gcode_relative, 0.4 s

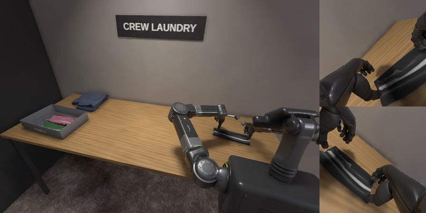R 592 -65 64, 10 0 -99, 99 3 10, 42, tips 15 19 124, 21 75 125, 4 75 125, -13 76 122, -28 78 110. L 644 115 76, 12 -2 -99, -97 19 -12, 59, tips 15 -9 124, 21 -83 125, 4 -84 126, -12 -82 121, -27 -83 111. Base. Camera -339 292 733, 83 25 -50, 30 -95 2

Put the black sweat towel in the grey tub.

T1 G91 G1 X-8.1 Y-0.5 Z-6.9 A0.0 B0.0 C0.0 S42.0
T2 G91 G1 X-33.2 Y0.8 Z-8.9 A0.0 B0.8 C-1.7 S45.8
T2 M100 (thumb) 0.0 -4.6 0.0
T2 M100 (index) 0.0 4.8 0.0
T2 M100 (middle) 0.0 5.7 0.0
T2 M100 (ring) 0.0 4.2 0.0
T2 M100 (little) 0.5 -5.3 -0.3
